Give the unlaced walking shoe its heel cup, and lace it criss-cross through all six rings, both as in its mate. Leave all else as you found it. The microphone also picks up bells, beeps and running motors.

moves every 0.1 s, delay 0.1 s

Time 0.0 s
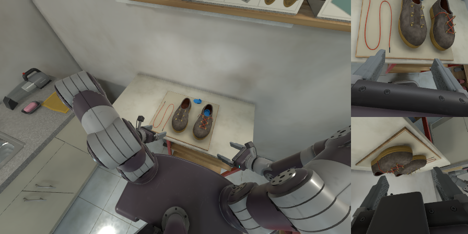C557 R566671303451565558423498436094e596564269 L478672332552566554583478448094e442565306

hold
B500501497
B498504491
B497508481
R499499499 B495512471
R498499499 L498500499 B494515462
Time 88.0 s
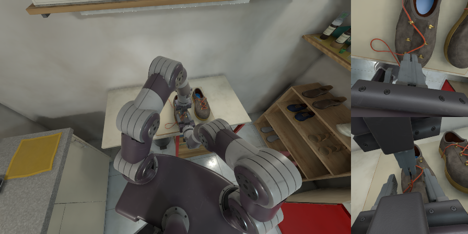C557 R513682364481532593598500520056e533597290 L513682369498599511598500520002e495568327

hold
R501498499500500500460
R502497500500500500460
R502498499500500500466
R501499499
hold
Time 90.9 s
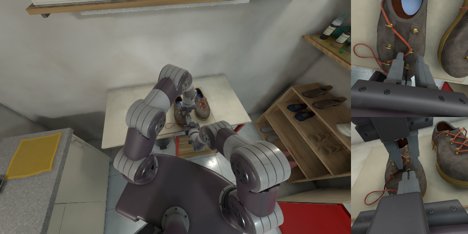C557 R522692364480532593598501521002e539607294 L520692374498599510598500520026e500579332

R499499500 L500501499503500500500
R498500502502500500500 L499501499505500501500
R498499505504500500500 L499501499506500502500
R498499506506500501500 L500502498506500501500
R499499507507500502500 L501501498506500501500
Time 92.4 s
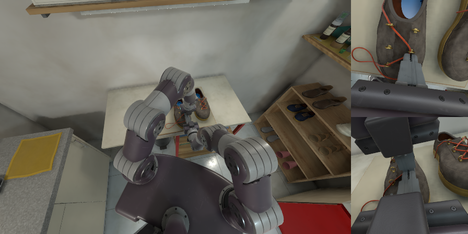C557 R521692369480519596598500520002e538615296 L520693374495597522598500520002e502579329

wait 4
R500499500
hold
hold
hold
R500499499501500500510
R500499499501500500508
R500500499
hold
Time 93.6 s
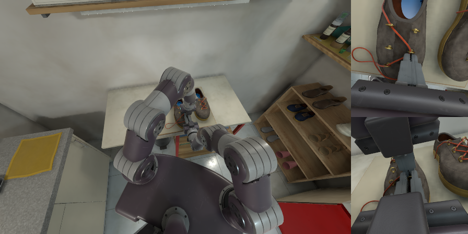C557 R521692369480518596598500520010e538615296 L520693374495597522598500520002e502579329

R500498497499500500500
R501495492497500499500 L500499499501500500500
R502491486495500499540 L500498499506501501500
R504488481493500499540 L501496498514503502500
R504489481493500499525 L501494498521506503500
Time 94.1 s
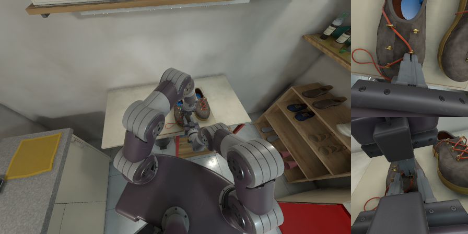C557 R522690365480524595598500520046e538611294 L520693374495596527598500519002e502579328

R502492486495500499500 L502493498524507504500
R500494495497500499500 L503492502521510503500
R498495503 L504492507512515501500
R496493509 L502491510504514500500
R494490513 L500491512498506500500
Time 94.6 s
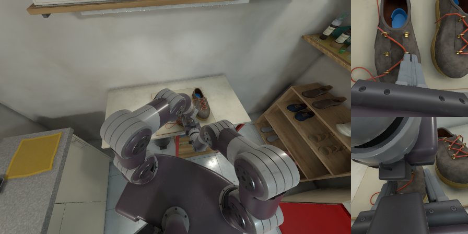C557 R522687363481531593598500520056e539602293 L521690377500583556600500500002e497586312

R494488515 L497491511492499500500
R495490515 L494493511486494499500
R495492516 L492494511482491499500
R495495517 L491494511481490499500
R496497518 L491493512481490498500e498491532
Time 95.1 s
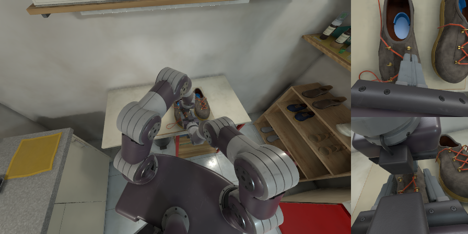C557 R519682371481531593598500520056e538600294 L518687383498593537600499506002e499577326

R496498519 L493493510482491498500e492504520
R495498519 L496493507484492497500
R496498516 L498494503489495498500
R498498511
R500499506
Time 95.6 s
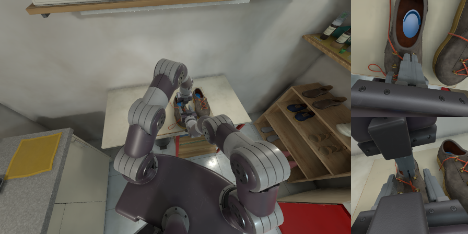C557 R517682381481531593598500520056e538602297 L516684386498599510598500520002e497576337

L501499499
hold
R500499498
R500499498500500500460
R500499498500500500460
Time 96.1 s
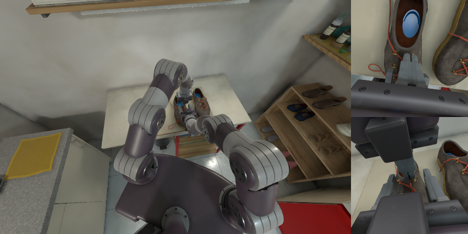C557 R516682382481531593598500520051e538602298 L516684387498599511598500520002e496577337

R499500498500500500475
hold
hold
R500499498500500500490
hold
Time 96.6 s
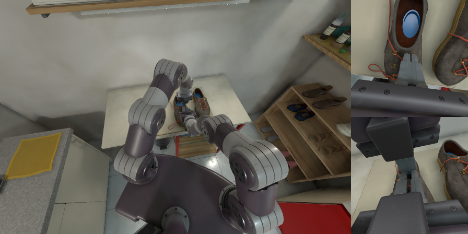C557 R516682382481531593598500520010e537602298 L516684387498599511598500520002e496577337

hold
hold
hold
hold
hold
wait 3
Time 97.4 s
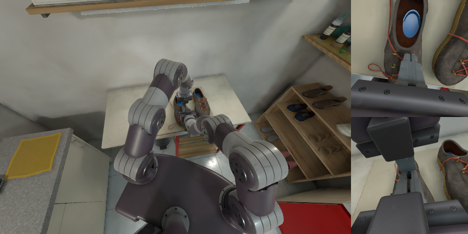C557 R516682382481531593598500520009e537602298 L516684387498599511598500521002e496577337

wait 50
R500499499501499500510
R500499499501499500504
hold
R500498498500500500500
R500499498500500500497
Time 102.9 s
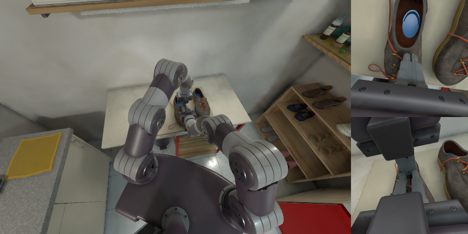C557 R516682382481530593598500520013e537603298 L516684387498599511598500520002e496577337

hold
R501499498
hold
hold
R500499499500500500490
hold
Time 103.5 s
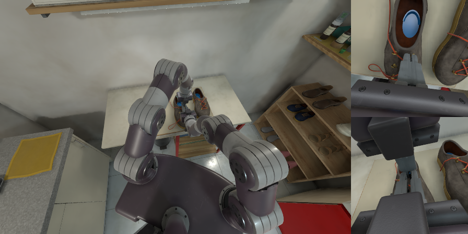C557 R516682382481530593598500520010e537602298 L516684387498599511598500520002e496577337

hold
hold
L501499499500500500524
hold
hold
hold
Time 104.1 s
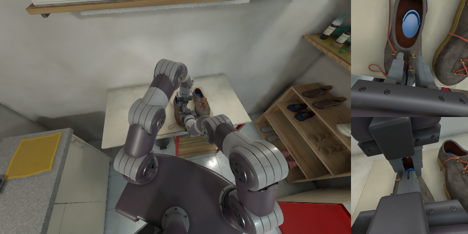C557 R516682382481530593598500520002e537602298 L516684387498599510598500520026e496577337

R500499497499500500500 L499499497
R498501493498500500500 L496500495500499500500
R494502487495499499500 L492501491
R489504481492499498500 L487503487500499500500
R487506477490499498500 L484505485500498500500
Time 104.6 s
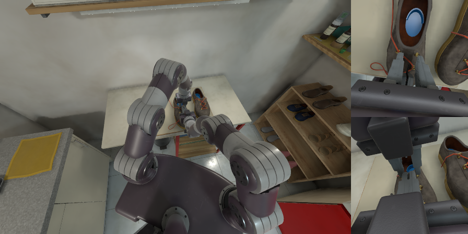C557 R514683378480536591598500521002e536601297 L513685384498599510598500521026e495576337

R489509481490499498500 L487508488
R493510488492499498500 L493510493
R497510495494499499500 L498510497500500500500
R500508498496500499500 L500507499
R501504499
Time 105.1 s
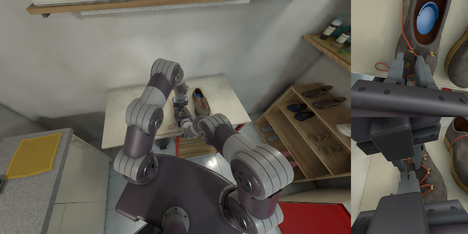C557 R510688372481549585597500522002e533597295 L509690381498599510597500522026e494576337

hold
hold
hold
hold
hold
R501499499 L501500500
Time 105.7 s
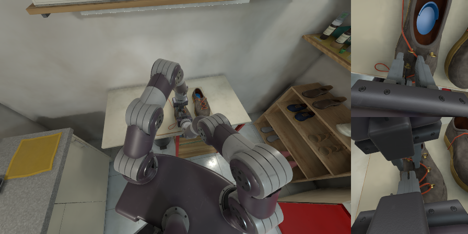C557 R510689372481550585598500522002e533597296 L509690381498599510597500522026e494577338

R502499499
hold
hold
hold
L500499499501500500485
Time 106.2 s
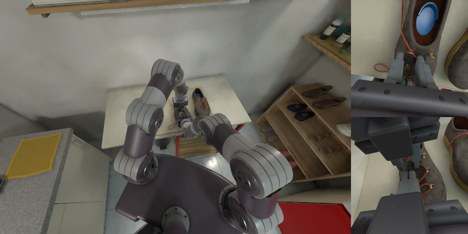C557 R511689372481550585598500522002e533597296 L509690381498599510597500522026e494577338

R500500500 L500500499502500500500
R499500501 L500501499504500501500
R499501503502500501500 L500501499506500502500
R499501504504500501500 L501501499506500502500
R500501504507500502500 L501501499506501501500
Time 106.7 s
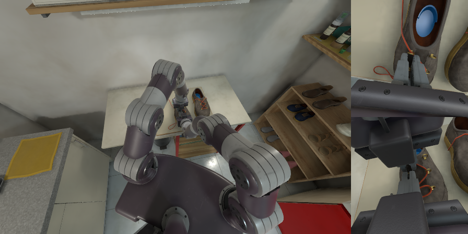C557 R510690373481548585598500522002e533598296 L509691381496599517597500522011e495577337

R499500504511500503500 L500501499505501501500
R499501503514500503500
R500501502515500503500
R500500501514500503500
R500499500511500503500
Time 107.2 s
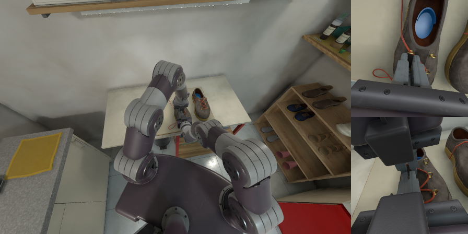C557 R510691376479528594598500522002e533609297 L509691382495597522598500521011e495577335

hold
R501499499502500500500
hold
hold
hold
L501501498500500500489
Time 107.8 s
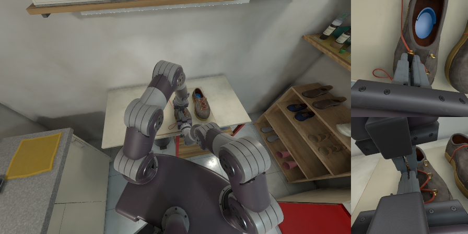C557 R510691376479521595598500522002e532614297 L509691382495597522598500521011e495577335

hold
hold
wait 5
R499499499
hold
hold
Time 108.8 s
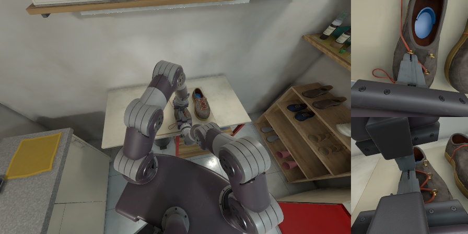C557 R510691376479521596598500522002e532614297 L509692382495597522598500521002e495577335

R499499499500500500510
R499499499500500500508
hold
hold
R501498496
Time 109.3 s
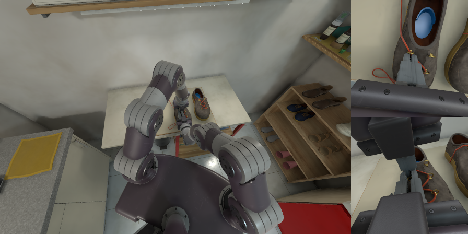C557 R510691376479521596598500521010e532614297 L509692382496597522598499521002e496577335

R502496491499500500500
R503493486496500500540 L499500498504497502500
R503490482493500499540 L499498498510494504500
R503490482493500498540 L498496497516492506500
R502493487495500499500 L498494497520490507500
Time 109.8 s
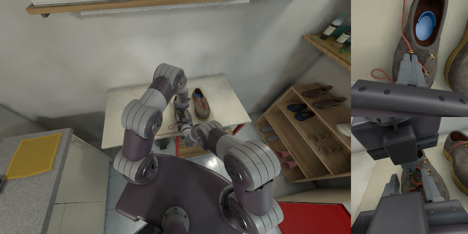C557 R511688370479528594598500521052e532608295 L508691381491595531596501527002e496577332

R501494495 L498493499520486506500
R499494504 L497493500516483505500
R497492510 L495495501509479504500
R495490514 L493495502503477502500
R494489516 L492494503500481500500
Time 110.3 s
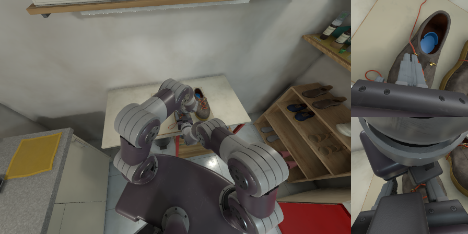C557 R510684371480531593598500521056e532602294 L506689382469582548584500554002e500584321

R493488517 L493493504499490499500
R493490519 L495493506496500498500
R493492523501499499500 L498493509492509496500
R494496524 L499495512488515494500
R495499522 L501494514485518492500
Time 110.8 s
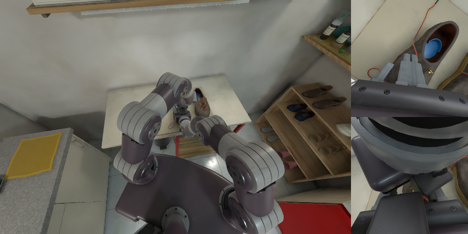C557 R507681382479530593598500522056e532602297 L504686386471588538581502558002e499582326

R499502517 L501494514483520491500
R502503512 L501493513482522489500
R504504504 L500492511483522487500
R500499501 L501492510487517489500
L502495507492511494500
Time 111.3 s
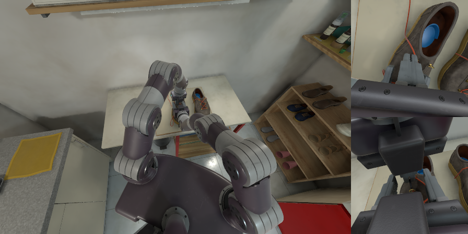C557 R505681389480531593598499521056e532604300 L504684392493599515596503529002e492578337

L502498503497505497500
hold
L501499500
R501499499
hold
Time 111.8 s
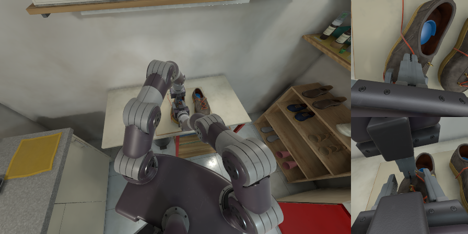C557 R505681389479531593598500522056e532605300 L505683394497599511598500522002e489579339

hold
hold
hold
hold
hold
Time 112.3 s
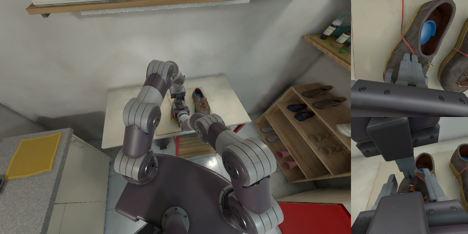C557 R505681389479531593598500522056e532605300 L505683394498599511598500522002e489579339

hold
hold
hold
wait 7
R502498495
R503497490499500500500
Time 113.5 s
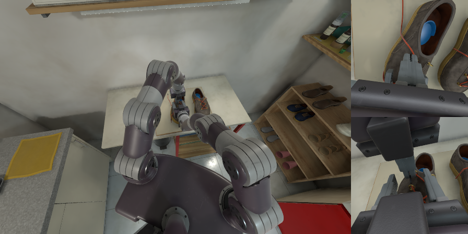C557 R505681389479531593598500522056e532605300 L505683394498599511598500522002e489579339

R506495483498500500500
R509494477497500500464e505487487 L501498498
R512496473497500499500e506485486 L502498497502498501500e500501501
R514497471497500499500 L504498495504495502500
R517499470497500499500 L506497492507493502500
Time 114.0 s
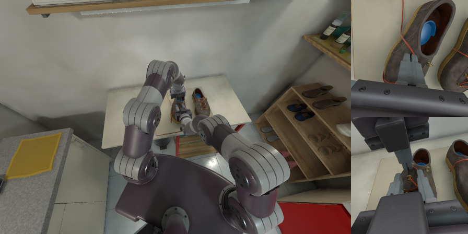C557 R509680380479534592598500522020e534599295 L505683394497599512597500523002e490579339

R519500470497501500500 L507496491509492503500
R519501472497501500500 L507497490509491503500
R518502475497500499480 L507497490509491503500
R516503482 L506498490508490503500
R514505489 L506498491507489503500
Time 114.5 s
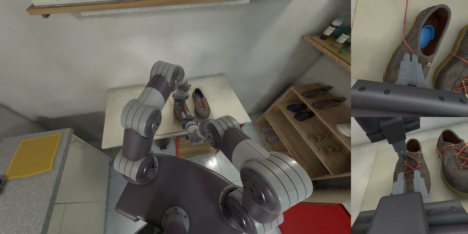C557 R518680365480540590598500522018e538592290 L508683390489596526593500537002e494576333

R513506495 L505499491505487502500
R511506497 L504501490503486502500
R508504498 L503502491503487502500
R505502498 L501503491502488502500
L499503492501490501500
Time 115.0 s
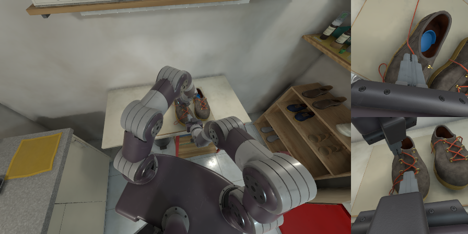C557 R524683362480540589598500522000e541594291 L510684386478592531582500557002e499578329

R501500499 L497504493500492500500
L495503495500494500500
R500499499 L495503496500495500500
L495503496500496500500
L495503496500497500500
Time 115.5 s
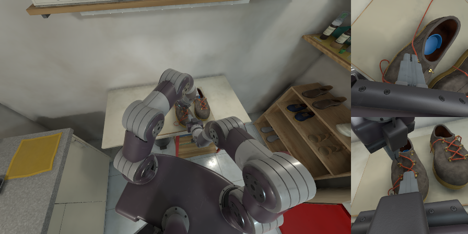C557 R524684363480540589598500522000e542594291 L508687384473592529573500568002e501581329

L496503497500498500500
L497503497500498500500
L498502497
L499501498
hold
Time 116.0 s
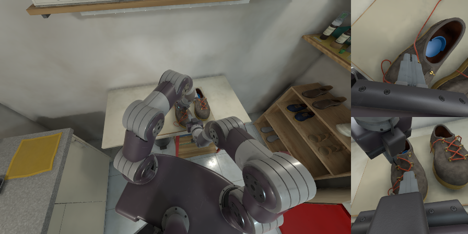C557 R524684363480540589598500522000e542594291 L506689383471592528571500571002e500582330

hold
hold
R500501504502500501500
R501503510505499501500
R501505518508498502500
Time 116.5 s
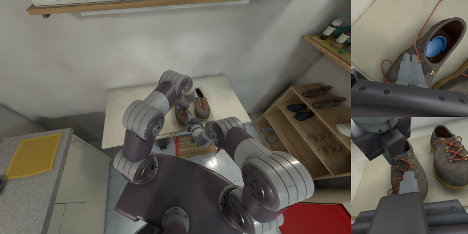C557 R524684364480538590598500522000e542595292 L506689383471592528571500571002e500582330

R501507522510498502500
R501509518509498502500
R501508512507498501500
R501506505
R500504500
